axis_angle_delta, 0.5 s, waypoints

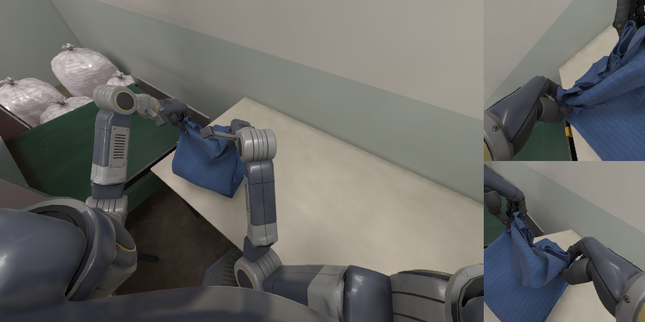R 471 107 1041, 18 33 -93, 98 7 21, 3, tips 16 41 123, 20 59 125, 5 58 125, -12 53 122, -27 55 109. L 529 292 1040, 17 -2 -98, -88 45 -16, 4, tips 18 -40 124, 21 -61 126, 4 -57 125, -13 -52 122, -28 -54 110. Base. Head 9 54. Camera 105 13 1455, 57 9 -81, 15 -99 0

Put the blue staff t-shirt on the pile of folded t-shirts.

right position: 12.6 -3.8 -11.6; rotation: 0.08 0.84 -0.54 13.5; gripper: 0.0; thumb: 0.3 2.5 -1.3; index: 0.0 -1.7 -0.7; middle: 0.0 -0.7 -0.3; ring: 0.0 0.0 0.0; little: 0.0 0.0 0.0
left position: 12.8 -3.9 -11.5; rotation: 0.22 0.97 -0.15 11.3; gripper: 0.0; thumb: 0.0 -2.6 -1.3; index: -0.1 1.8 -0.7; middle: 0.0 0.7 -0.4; ring: 0.0 0.0 0.0; little: 0.0 0.0 0.0
base: 0.0 0.0 0.0
